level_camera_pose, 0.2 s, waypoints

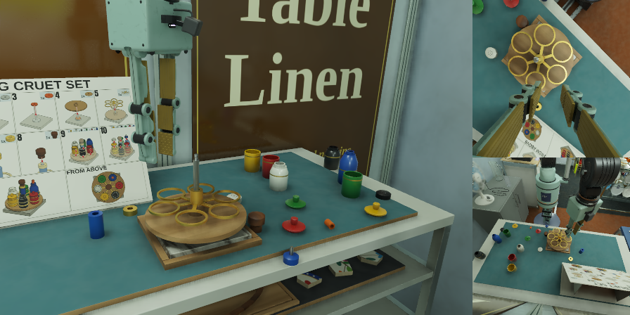R -135 191 632, 1 100 0, -46 0 -89, 41. Camera 381, 1 32 95, 100 -3 0
R466548408501600500454500411041

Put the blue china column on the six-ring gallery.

R454556407500600500445500416041
